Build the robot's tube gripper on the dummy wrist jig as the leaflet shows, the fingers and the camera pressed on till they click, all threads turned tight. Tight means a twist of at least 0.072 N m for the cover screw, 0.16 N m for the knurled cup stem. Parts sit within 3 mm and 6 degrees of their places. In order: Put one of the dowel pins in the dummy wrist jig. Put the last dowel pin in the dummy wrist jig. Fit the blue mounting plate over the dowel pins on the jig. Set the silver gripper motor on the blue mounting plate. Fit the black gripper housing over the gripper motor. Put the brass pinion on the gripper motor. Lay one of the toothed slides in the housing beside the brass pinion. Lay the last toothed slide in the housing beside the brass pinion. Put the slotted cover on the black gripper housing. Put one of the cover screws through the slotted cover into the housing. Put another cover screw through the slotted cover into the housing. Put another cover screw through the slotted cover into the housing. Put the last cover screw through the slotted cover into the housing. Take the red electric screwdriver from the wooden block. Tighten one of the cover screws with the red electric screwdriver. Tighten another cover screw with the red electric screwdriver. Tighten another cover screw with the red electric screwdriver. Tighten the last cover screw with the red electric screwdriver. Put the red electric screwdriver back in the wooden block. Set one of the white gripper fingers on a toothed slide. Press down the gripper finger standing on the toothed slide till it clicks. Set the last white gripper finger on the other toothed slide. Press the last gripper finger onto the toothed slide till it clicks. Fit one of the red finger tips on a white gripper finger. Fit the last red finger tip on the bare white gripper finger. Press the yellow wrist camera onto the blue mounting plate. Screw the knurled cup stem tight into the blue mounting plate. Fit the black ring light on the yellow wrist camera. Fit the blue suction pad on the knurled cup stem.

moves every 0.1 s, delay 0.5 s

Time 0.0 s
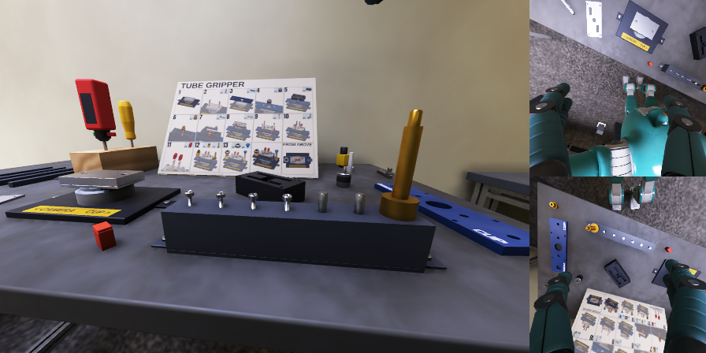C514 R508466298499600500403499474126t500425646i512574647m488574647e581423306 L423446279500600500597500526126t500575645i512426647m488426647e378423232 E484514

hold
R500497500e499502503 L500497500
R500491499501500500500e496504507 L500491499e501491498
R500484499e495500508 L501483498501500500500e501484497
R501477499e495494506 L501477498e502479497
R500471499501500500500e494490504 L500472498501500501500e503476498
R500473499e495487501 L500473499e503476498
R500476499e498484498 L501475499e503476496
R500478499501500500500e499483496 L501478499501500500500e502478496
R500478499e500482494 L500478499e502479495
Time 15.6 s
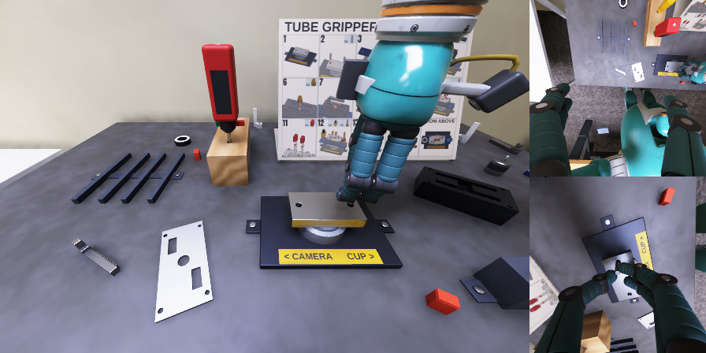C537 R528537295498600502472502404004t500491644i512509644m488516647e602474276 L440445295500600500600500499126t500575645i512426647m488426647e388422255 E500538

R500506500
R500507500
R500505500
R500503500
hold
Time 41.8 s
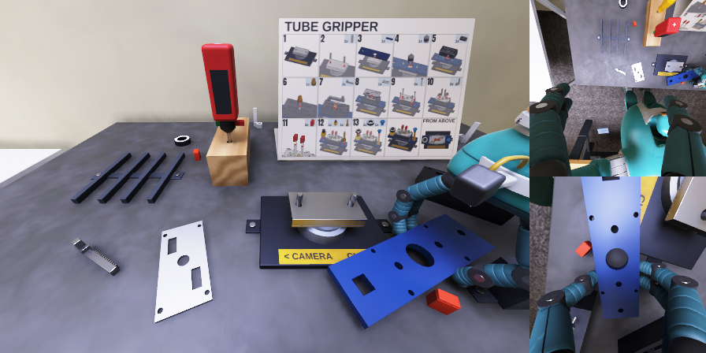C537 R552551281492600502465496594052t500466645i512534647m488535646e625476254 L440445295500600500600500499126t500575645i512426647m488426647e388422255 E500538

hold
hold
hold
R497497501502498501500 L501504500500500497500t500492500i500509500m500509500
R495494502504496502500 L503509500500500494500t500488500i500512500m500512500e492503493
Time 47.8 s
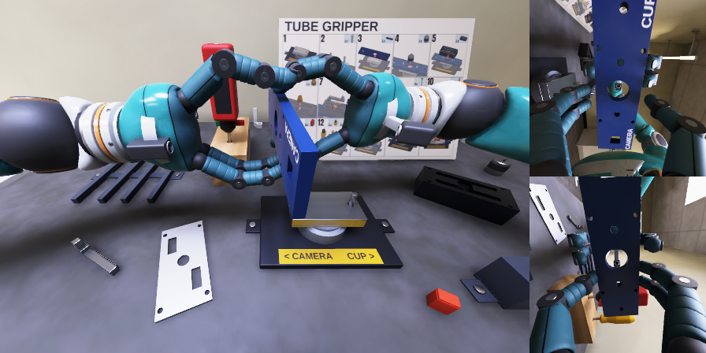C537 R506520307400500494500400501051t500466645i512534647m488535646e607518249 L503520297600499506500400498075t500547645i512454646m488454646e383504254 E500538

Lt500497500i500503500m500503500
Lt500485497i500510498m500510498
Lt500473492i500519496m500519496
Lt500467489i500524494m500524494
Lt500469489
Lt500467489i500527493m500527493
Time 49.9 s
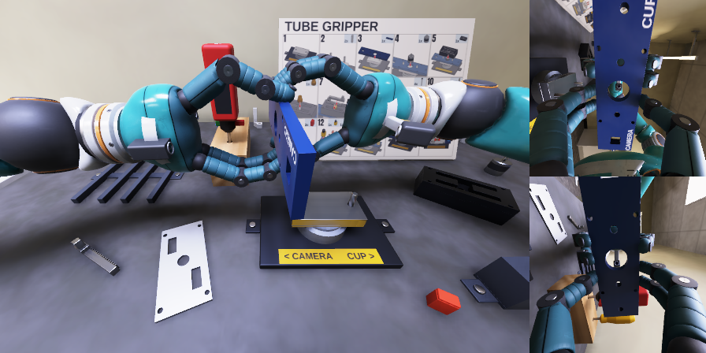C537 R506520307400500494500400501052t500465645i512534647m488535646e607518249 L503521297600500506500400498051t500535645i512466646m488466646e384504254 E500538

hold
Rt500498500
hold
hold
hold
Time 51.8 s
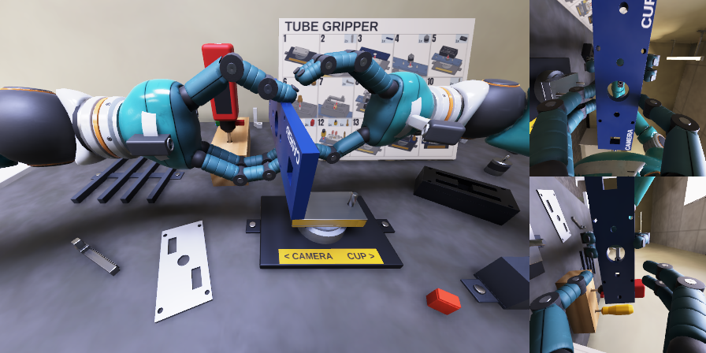C537 R514520308400500494500400501070t500455645i512543647m488543646e610517246 L504521297600505506505400499051t500534645i512466646m488466646e383501256 E500538

R537490507500504489500e521468494 L503497499499500516500
R538490507500505487500e520468493 L503497500499500517500
R539489508500505486500e518467493 L503496500499501517500
R540491508499505486500e515467493 L503496500499503518500
R541490508499505486500e513467493 L504495501500506519500
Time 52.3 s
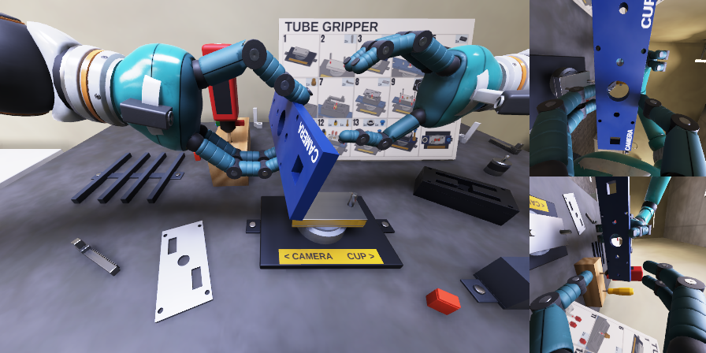C537 R531516311401514499486401501070t500455645i512543647m488543646e620507243 L505520296596528506528404501051t500534645i512466646m488466646e383482265 E500538

R542491508499505485500e510468494 L505496501501509519500
R541493508498505485500e508471495 L505498501501511519500
R541493508498506484500 L505497501502512519500e553455501
R541497508497506483500 L505500500503514519500e554463499
R540496508497506484500 L506498501504515518500e552470496
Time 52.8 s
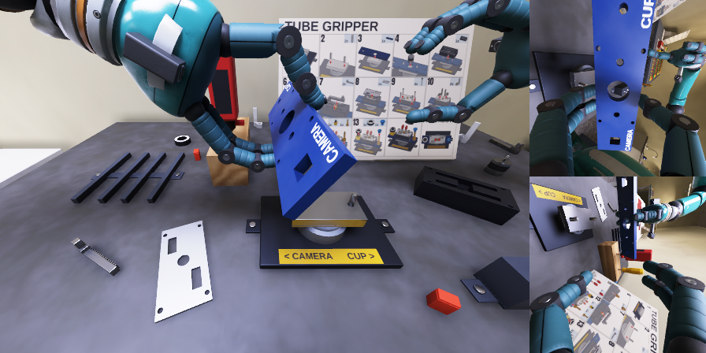C537 R553511315408539508462408504070t500455645i512543647m488543646e630489239 L507519296583556502556417501051t500534645i512466646m488466646e396449275 E500538

R539499508497506484500 L506500500504516518500
R538502508497506483500 L506501500505517517500
R536504508496506483500 L506502500507518516500
R534506508495506484500 L506503499508518515500
R533508507495506485500 L505504498508519513500
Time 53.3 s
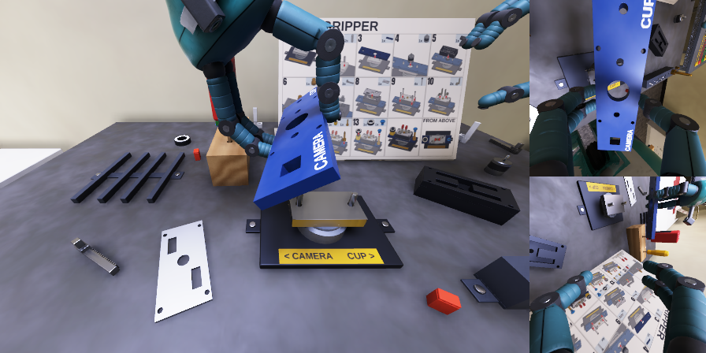C537 R577508319425564515437423514070t500455645i512543647m488543646e634473237 L509519296556582488580442482051t500534645i512466646m488466646e423423277 E500538

R531509507495506485500 L505504499508519512500
R529510507495506485500 L505505499508519511500
R527511506495505485500 L505505498508520509500e530497489
R524512505495505486500 L505506498508520507500
R522512505495505487500 L504506499508519506500
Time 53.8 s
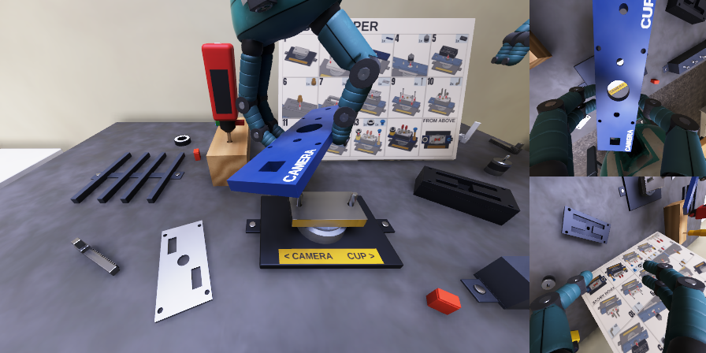C537 R598511324449585516420447528070t500455645i512543647m488543646e634467239 L511522295524596486581472449051t500534645i512466646m488466646e449414274 E500538

R519513505495505488500 L504507499506519504500
R517512505495504489500 L503506499504519502500
R514511504496504490500 L503506499502518501500
R511510503496503491500 L503506499500516500500
R508509502496503492500 L503506499500515499500
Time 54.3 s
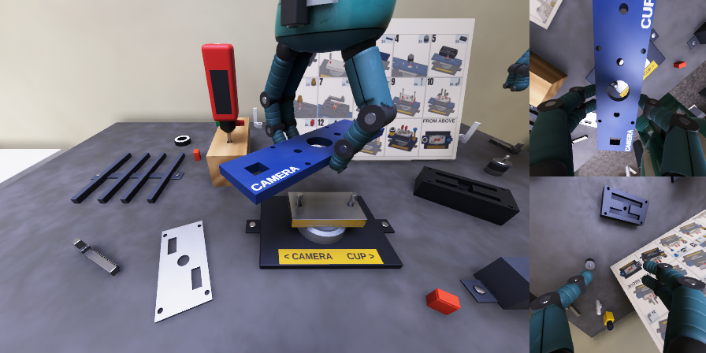C537 R613517327475596511413473541070t500455645i512543647m488543646e631466245 L513525295503600496559495419051t500534645i512466646m488466646e465414269 E500538

R506508502497503493500 L502505500500515500500
R503505501498502495500 L502504499500514500500
L502504499500513500500e501505503
L502504499500511500500e502504502
L502504499500509500500
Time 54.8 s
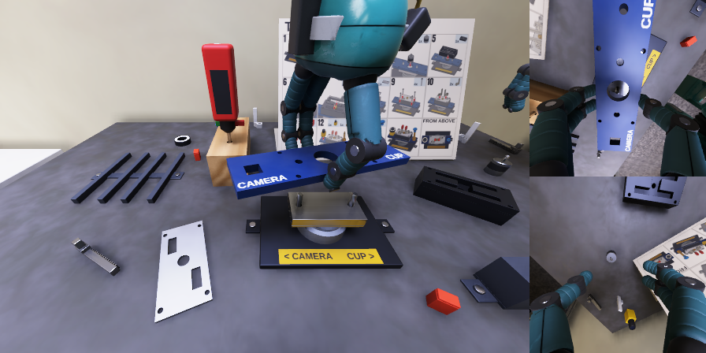C537 R622524328494600502413494548070t500455645i512543647m488543646e627467251 L515529294500600501528501404051t500534645i512466646m488466646e469416269 E500538

L501505500500506500500
L500506501
L500507500
L500507500
L500505500
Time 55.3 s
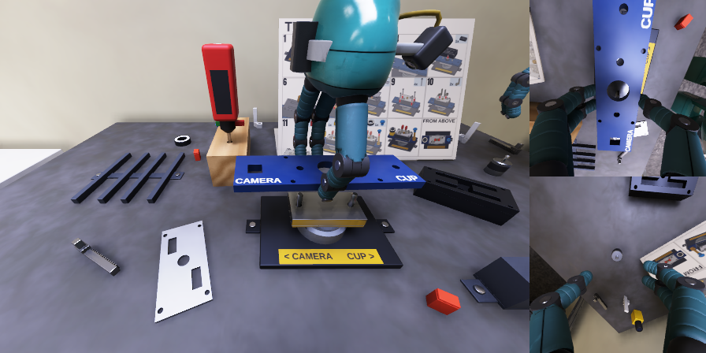C537 R623526329500600500414500551070t500455645i512543647m488543646e626468254 L516532294500600501504501400051t500534645i512466646m488466646e469419272 E500538

hold
hold
hold
L501501499500501499500
L502504499500501498500
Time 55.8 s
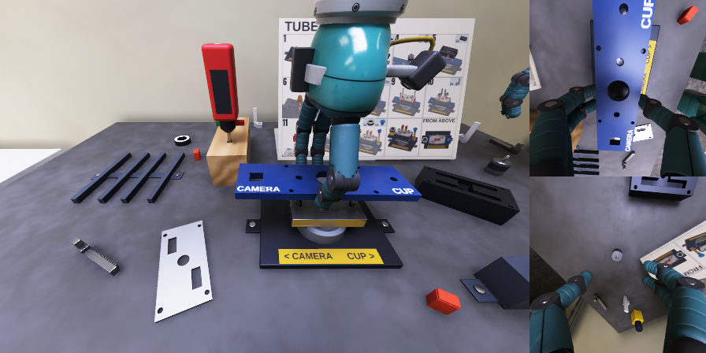C537 R623526329500600500414500551070t500455645i512543647m488543646e626468254 L516536294500600501500501400051t500534645i512466646m488466646e470422273 E500538

L502505498500501497500
L502504499
L502502500500500499500
L501500500500500499500
hold
hold
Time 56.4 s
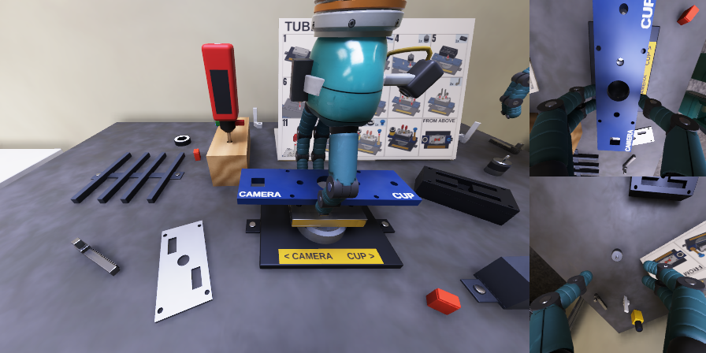C537 R623526329500600500414500551070t500455645i512543647m488543646e626468254 L517538294502600501499501400051t500534645i512466646m488466646e470423274 E500538

hold
hold
L500500500
L500502500
L500503500
L500503500
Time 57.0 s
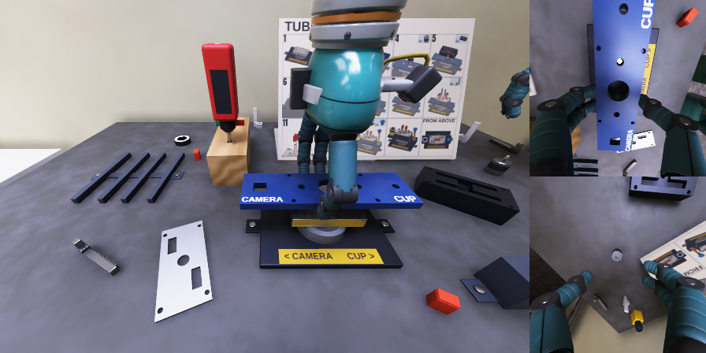C537 R623526329500600500414500551070t500455645i512543647m488543646e626468254 L518539293504600501499501400051t500534645i512466646m488466646e469424274 E500538

L500505500
L500507500
L500507500
L500507500
L500505500
L500502500
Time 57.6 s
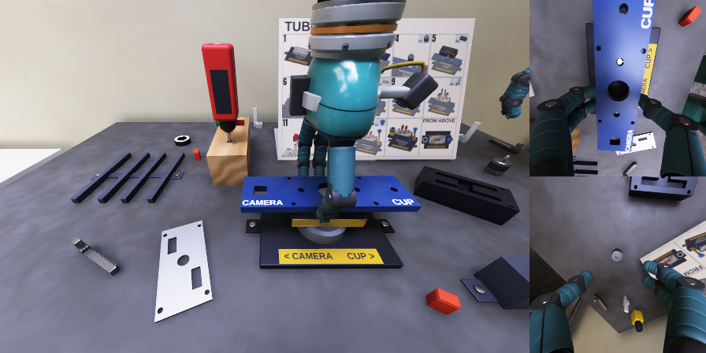C537 R623526329500600500414500551070t500455645i512543647m488543646e626468254 L518541293504600501499501400051t500534645i512466646m488466646e470425274 E500538

hold
hold
R500502500500507500500t500504500i500496500m500496500e500497500 Lt500476494i500521495m500521495
R500504500500514500500t500512500i500488500m500488500 Lt500492499i500507499m500507499
R501503500500522500500t500512500m500488500 Lt500501500i500499500m500499500
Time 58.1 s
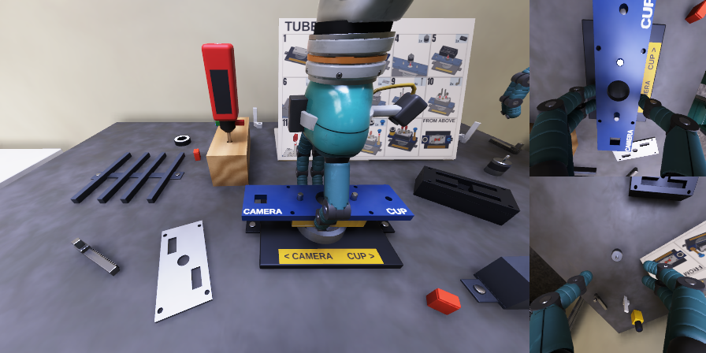C537 R623526329500600500414500551070t500455645i512543647m488543646e626468254 L518544294504600501499501400051t500534645i512466646m488466646e471427275 E500538

R500503500500528500500t500511500i500489500m500489500 Lt500502500i500498500m500498500
R500503500500534500500t500508499i500494499m500494499 Lt500503500i500497500m500497500
R500504499500539500500t500502500i500497500m500497500 Lt500503500i500496500m500496500
R501504499500542500500t500508498i500493498m500494499 Lt500508500i500492500m500492500
R501504500500543500500t500517495i500486497m500487497 Lt500507500
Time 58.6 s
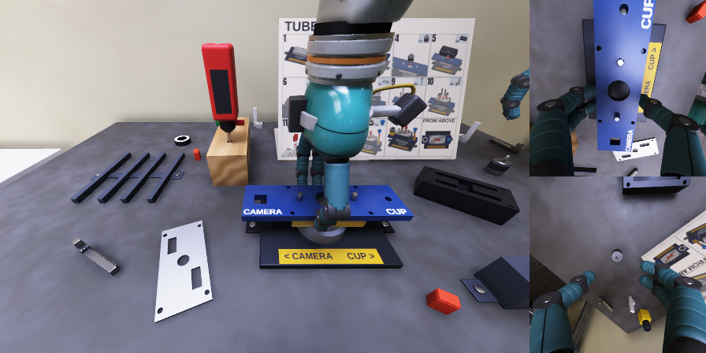C537 R623527329500600500422500563057t500462645i512537647m488536647e626467254 L518544294504600501499501400053t500536645i512466647m488465646e471428275 E500538

R500505500500542499500t500504500i500496500m500497500e500499499 Lt500505500m500496500
R500505500500539499500t500494502i500504501m500504501 Li500498500
R500503500501534500500
R500505499501528500500i500505501 L500499499
R500506499500519500500 L500490499
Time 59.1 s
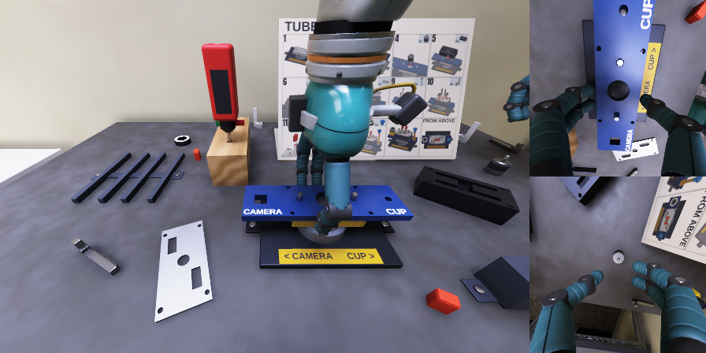C537 R624529328499600500483500598036t500473644i512526646m488526646e626469254 L518544294504600501499501400066t500542645i512459647m488459647e471427275 E500538

R500507500500511500500 L499480500
R500504500500505500500 L494470500500499501500e488478492
L486462499499498501500e482471489
L474458497499495500500
R500501500500500500500 L461459496500492500500
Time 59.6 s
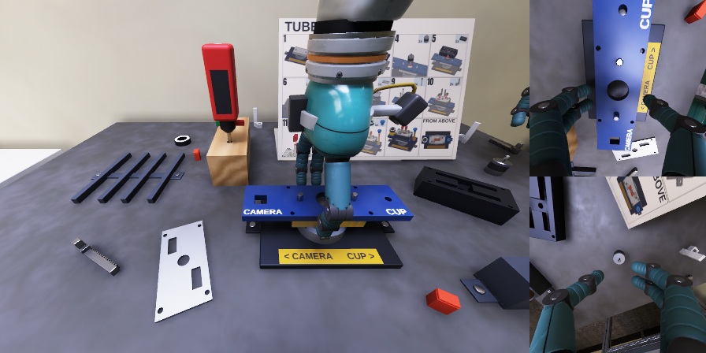C537 R624531328500600500545500589039t500471645i512527646m488527646e626470253 L518544293504600501499501400072t500545645i512456647m488457647e471427275 E500538

L453462496500491501500
L449466495499491501500
L448470494499491501500e441483486
L447472494499491501500e430495489
R499499500 L444474495499491501500e425505488
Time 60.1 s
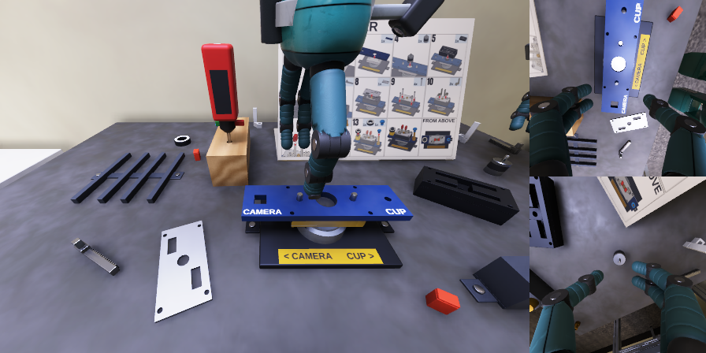C537 R624533328499600500551500586039t500471645i512528647m488528646e626471253 L509525293504600501505501400072t500545645i512456647m488457647e462414271 E500538

L443477495499491501500e426511483
L443479495499491501500e432514477
L443477495499491501500e435518471
L443481495499491501500e439526470
L442482496499491501500e447526466
